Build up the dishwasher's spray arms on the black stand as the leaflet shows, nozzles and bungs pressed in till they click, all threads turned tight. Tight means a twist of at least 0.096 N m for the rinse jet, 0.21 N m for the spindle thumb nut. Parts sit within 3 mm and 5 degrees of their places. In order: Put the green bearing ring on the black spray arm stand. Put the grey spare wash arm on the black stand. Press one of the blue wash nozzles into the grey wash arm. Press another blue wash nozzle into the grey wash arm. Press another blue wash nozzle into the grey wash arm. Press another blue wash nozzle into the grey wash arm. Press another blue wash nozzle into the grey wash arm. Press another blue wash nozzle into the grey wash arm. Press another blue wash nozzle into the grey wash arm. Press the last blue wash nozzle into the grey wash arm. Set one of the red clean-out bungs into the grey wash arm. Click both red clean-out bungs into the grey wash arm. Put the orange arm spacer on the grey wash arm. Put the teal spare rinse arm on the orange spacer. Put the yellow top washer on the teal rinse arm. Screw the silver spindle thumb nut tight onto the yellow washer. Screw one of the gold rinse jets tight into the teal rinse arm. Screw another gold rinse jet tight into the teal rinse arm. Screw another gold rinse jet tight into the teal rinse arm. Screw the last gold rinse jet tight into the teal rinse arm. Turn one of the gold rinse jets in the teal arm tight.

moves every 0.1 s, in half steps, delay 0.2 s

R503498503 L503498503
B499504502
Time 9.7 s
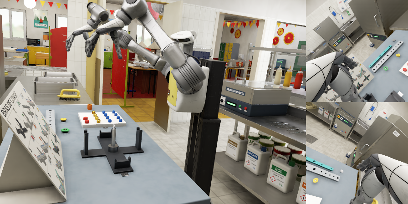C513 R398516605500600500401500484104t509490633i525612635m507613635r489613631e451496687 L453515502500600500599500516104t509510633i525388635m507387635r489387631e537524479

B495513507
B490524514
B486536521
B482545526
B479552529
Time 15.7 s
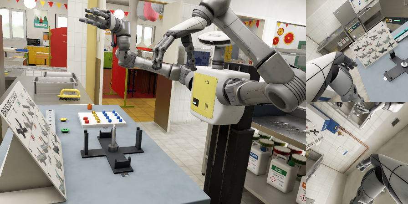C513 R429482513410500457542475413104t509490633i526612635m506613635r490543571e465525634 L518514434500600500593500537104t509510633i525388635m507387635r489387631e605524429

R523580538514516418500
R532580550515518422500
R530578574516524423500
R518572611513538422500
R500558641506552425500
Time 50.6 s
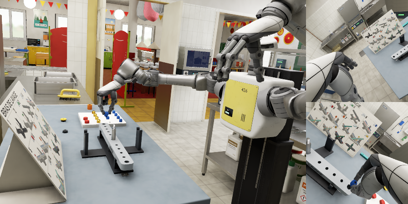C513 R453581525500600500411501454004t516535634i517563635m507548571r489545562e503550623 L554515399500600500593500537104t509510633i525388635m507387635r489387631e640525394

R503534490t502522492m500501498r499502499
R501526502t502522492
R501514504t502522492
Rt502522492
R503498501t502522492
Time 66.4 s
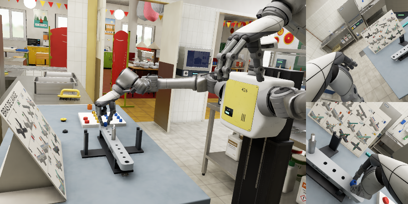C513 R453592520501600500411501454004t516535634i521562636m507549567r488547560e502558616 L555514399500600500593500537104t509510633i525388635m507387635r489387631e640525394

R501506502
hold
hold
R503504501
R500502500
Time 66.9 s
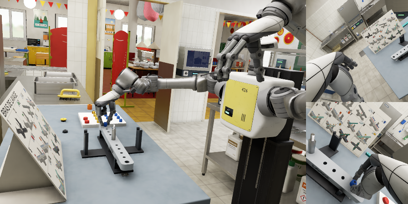C513 R453592520501600500411501454004t516535634i521562636m507549567r488547560e502558616 L555515399500600500593500537104t509510633i525388635m507387635r489387631e640525394

R500504500t506522493i500478491
R501504502t506522493
R501506504t506522492i502479491
Rt507523492i504480492
R501506502t507523493
R499504503t506523493
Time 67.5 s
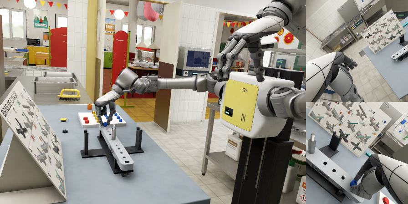C513 R453592520501600500411501454004t516535634i517562635m507548567r488547560e502558616 L555515399500600500593500537104t509510633i525388635m507387635r489387631e640525394

R499504503t506522492i502479491
R500504504t506522492
Rt507523492
R501506504t507522492
Rt507523492
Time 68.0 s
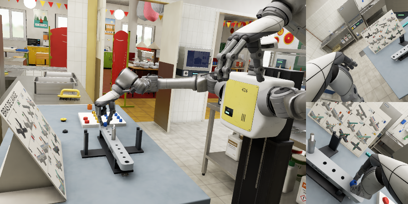C513 R453592520501600500411501454004t516535634i518562636m507548567r488547560e502558616 L555515399500600500593500537104t509510633i525388635m507387635r489387631e640525394

R499506503t507522492
R497504503t507522492
R500504504t507523492
R501504504t507523493i503480492
R501506504t507523493
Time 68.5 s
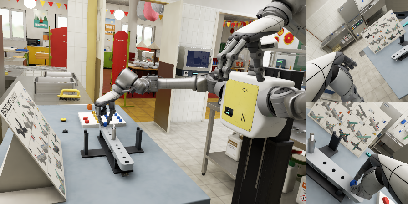C513 R453592520501600500411501454004t516535634i518562635m507548567r488547560e502558616 L555514399500600500593500537104t509510633i525388635m507387635r489387631e640525394

Rt507522492
Rt507522492i502479491
Rt507522493
R500504504t507522493
Rt507522492
Rt507522492
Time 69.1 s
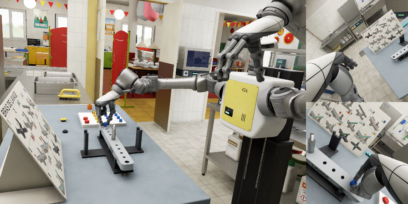C513 R453592520501600500411501454004t516535634i518562636m507548567r488547560e502558616 L555515399500600500593500537104t509510633i525388635m507387635r489387631e640525394

R501506504t508523492
Rt507522492
Rt507522492
R500504506t507522492
Rt507522492
R501504504t507522493
R501506502t507522493
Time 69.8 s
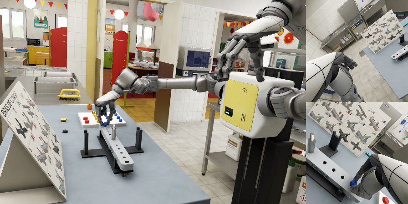C513 R453592520501600500411501454004t516535634i518562636m507548567r488547560e502558617 L555515399500600500593500537104t509510633i525388635m507387635r489387631e640525394

Rt507522493
R501508504t508522492
R501506504t508522492
R500504506t508522492
Rt508522493
R502504506t508522493
R503506503t508522492
Rt508522492
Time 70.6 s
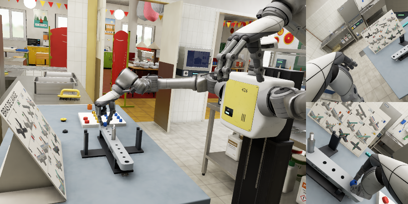C513 R453592521501600500411501454004t516535634i518562636m507548567r488547560e502558617 L555515399500600500593500537104t509510633i525388635m507387635r489387631e640525394

R501508504t508521493
R502506506t507521493
R504504505t507521493
Rt507521493
R503506503t507521493
R503506501t507521493
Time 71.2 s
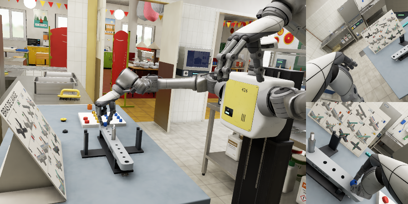C513 R453592521501600500411501454004t516536634i518563636m507549567r488547560e503558617 L554515399500600500593500537104t509510633i525388635m507387635r489387631e640525394

Rt507521493
Rt507521493
R504504505t507521493
R505504507t507521493
R505504507t507521493
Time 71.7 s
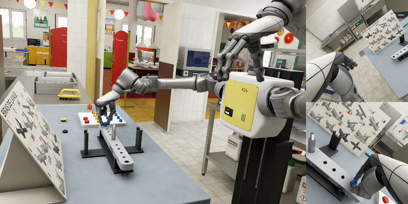C513 R453592521501600500411501454004t516536634i518563636m507549567r488547560e502558617 L555515399500600500593500537104t509510633i525388635m507387635r489387631e640525394

R506500504t507521493
R506500504t507521493
R502504506t507520493
R500504504t507520493
Rt507520493
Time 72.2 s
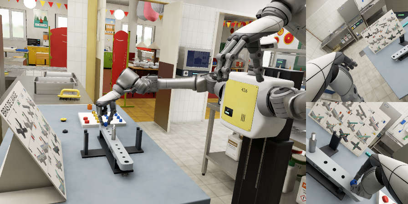C513 R454592521501600500411501454004t516536634i518563636m507549567r488547560e503558617 L554515399500600500593500537104t509510633i525388635m507387635r489387631e640525394

R501504504t507520493
Rt507520493
Rt507520493
R501498502t507520493
R501494502501498502500t507520493
Rt507520493
R501494504t507520493
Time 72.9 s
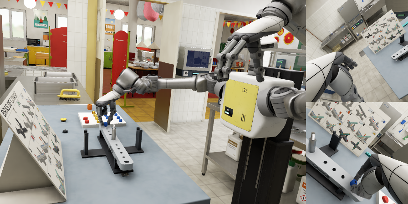C513 R453592521501600500411501454004t516536634i518563636m507549567r488547560e503558617 L554515399500600500593500537104t509510633i525388635m507387635r489387631e640525394

Rt507520493
Rt507520493
Rt507520493
R501500504t507520493
R501506504t507520493
R501510504t507520493
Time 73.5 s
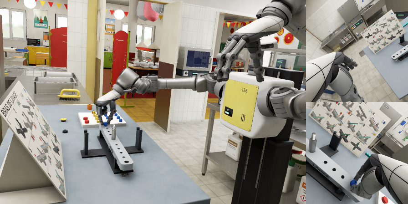C513 R453591521500600500412500453004t516536634i518563636m507549567r488547560e503558617 L554515399500600500593500537104t509510633i525388635m507387635r489387631e640525394

R501514504t507520493
R501518504t507520493
R501522504t507520493
R501518502t507520493
R501506504t507520493
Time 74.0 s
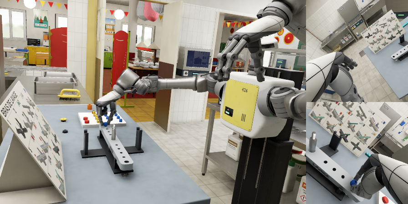C513 R453592521499600499412499453004t516536634i518563636m507549567r488547560e503559617 L555514399500600500593500537104t509510633i525388635m507387635r489387631e640525394

R501500504t507521493
R501500504t507521493
Rt507521493
Rt507521493
Rt507521493
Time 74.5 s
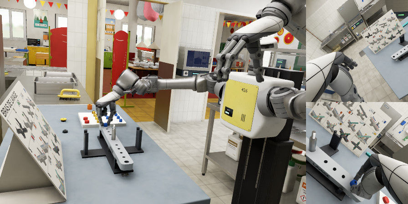C513 R453593521500600500412500453004t516535634i518563636m507549567r488547560e503559617 L554515399500600500593500537104t509510633i525388635m507387635r489387631e640525394

Rt504511497i501489496
Rt500499500i500499500
Ri500501500
hold
Rt500499500i500500499
Ri500501500
R501490504t499495500i499505500m500500501
R501472504t499493500i499510500m500500502r500498505
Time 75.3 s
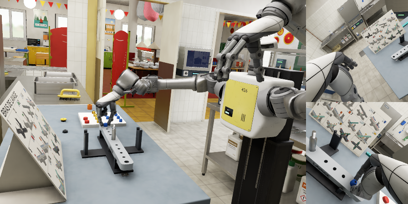C513 R453593521500600500412500453007t516533634i517565635m507549567r488547560e503559617 L554515399500600500593500537104t509510633i525388635m507387635r489387631e640525394

R504458509t499495500m500499508r500499505
R507452519t500498500i500504500m500499505r500499506
R510460539500502500500m500499508r501499505
R516478565i500499500r501499505
R519496585m500499504r500499503
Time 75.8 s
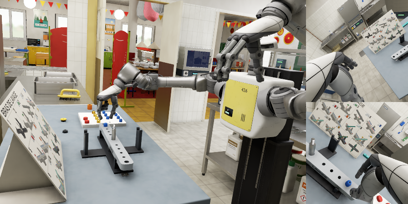C513 R454584524500600500412500453018t515527634i517575636m507547574r489545567e503555619 L554515399500600500593500537104t509510633i525388635m507387635r489387631e640525394

R522504599m499500502r500499502e531488587
R524510602
R525514602m500501501
R525516602
R525520600
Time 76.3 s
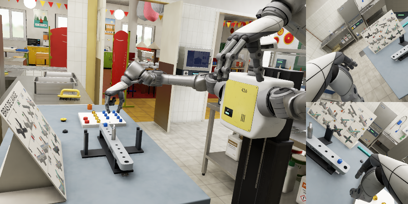C513 R460584548499600500411499454017t515527634i517574636m506547580r489543571e510552640 L554514399500600500593500537104t509510633i525388635m507387635r489387631e640525394

R522526586
R516536566
R509544541500502500500
R505552519
R503548507
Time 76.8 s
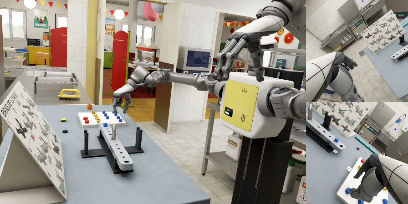C513 R465592570499600500411499454017t515527634i517574636m507547580r489543571e525549662 L555514400500600500593500537104t509510633i525388635m507387635r489387631e640525394

R503536501
R503520501
hold
hold
hold
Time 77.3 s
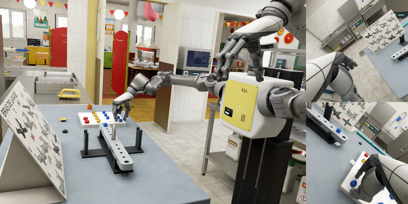C513 R465602571500600500411500455017t515527634i517574636m507547580r489543571e527554664 L554514399500600500593500537104t509510633i525388635m507387635r489387631e640525394

hold
hold
R502498499
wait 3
Rt500503500i499496500
R504500500t501505500i500495500
Ri500494500
Rt501504500i501494500
